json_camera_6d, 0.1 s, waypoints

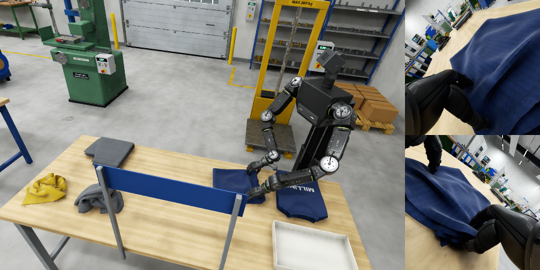R 346 275 1594, -27 80 54, -95 -14 -27, 28, tips 12 19 104, 18 60 106, 3 60 105, -11 60 102, -24 62 92. L 314 396 1430, -7 81 58, 99 11 -3, 79, tips 14 6 103, 17 -81 106, 4 -90 106, -11 -90 102, -23 -88 85. Base. Camera 1155, 7 -81 -58
{"right": {"position": [0.346, 0.275, 1.594], "rotation": [0.144, 0.589, -0.795, -0.952, -0.137, -0.274], "gripper": 0.028, "thumb": [0.012, 0.019, 0.104], "index": [0.018, 0.060, 0.106], "middle": [0.003, 0.060, 0.105], "ring": [-0.011, 0.060, 0.102], "little": [-0.024, 0.062, 0.092]}, "left": {"position": [0.314, 0.396, 1.430], "rotation": [0.086, -0.578, 0.811, 0.994, 0.106, -0.030], "gripper": 0.079, "thumb": [0.014, 0.006, 0.103], "index": [0.017, -0.081, 0.106], "middle": [0.004, -0.090, 0.106], "ring": [-0.011, -0.090, 0.102], "little": [-0.023, -0.088, 0.085]}, "base": [0.000, 0.000, 0.000]}

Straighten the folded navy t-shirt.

{"right": {"position": [0.369, 0.276, 1.596], "rotation": [0.144, 0.590, -0.795, -0.952, -0.138, -0.274], "gripper": 0.028, "thumb": [0.013, 0.019, 0.104], "index": [0.018, 0.059, 0.105], "middle": [0.003, 0.060, 0.106], "ring": [-0.011, 0.060, 0.102], "little": [-0.023, 0.062, 0.092]}, "left": {"position": [0.314, 0.397, 1.431], "rotation": [0.084, -0.576, 0.813, 0.995, 0.097, -0.033], "gripper": 0.079, "thumb": [0.014, 0.006, 0.103], "index": [0.018, -0.078, 0.107], "middle": [0.004, -0.091, 0.105], "ring": [-0.011, -0.089, 0.102], "little": [-0.023, -0.088, 0.085]}, "base": [0.000, 0.000, 0.000]}
